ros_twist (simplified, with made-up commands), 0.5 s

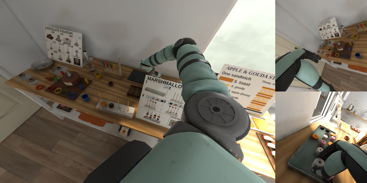R 442 -568 67, 18 -27 -94, -83 -56 0, 18, tips 13 24 104, 18 54 106, 3 55 105. L 413 144 519, 0 0 -100, -100 0 0, 81, tips 13 10 103, 18 -89 104, 3 -90 105. Base. Head -39 47. Camera 107 -52 606, 46 -43 -78, -62 -78 6

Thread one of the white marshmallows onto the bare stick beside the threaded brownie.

right_twist: {linear: {x: 0.153, y: 0.160, z: 0.027}, angular: {x: 0.00, y: 0.00, z: 0.11}}
right_gripper: {position: 0.003}
right_thumb: {thumb_x: 0.000, thumb_y: 0.000, thumb_z: 0.000}
right_index: {index_x: 0.000, index_y: 0.000, index_z: 0.000}
right_middle: {middle_x: 0.000, middle_y: 0.000, middle_z: 0.000}
left_twist: {linear: {x: 0.001, y: 0.001, z: -0.001}, angular: {x: 0.00, y: 0.00, z: 0.00}}
left_gripper: {position: 0.081}
left_thumb: {thumb_x: 0.000, thumb_y: 0.000, thumb_z: 0.000}
left_index: {index_x: 0.000, index_y: 0.000, index_z: 0.000}
left_middle: {middle_x: 0.000, middle_y: 0.000, middle_z: 0.000}
cmd_vel: {linear: {x: 0.000, y: 0.000}, angular: {z: 0.000}}
head: {pan: 0.00, tilt: 0.00}
